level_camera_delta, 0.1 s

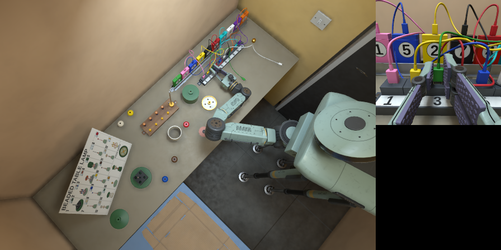R 182 1371 680, -71 4 70, 70 -2 71, 16. Base. Camera 1440, 1 97 23, 100 -1 0

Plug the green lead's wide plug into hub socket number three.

R500521500495500495484 B500500500
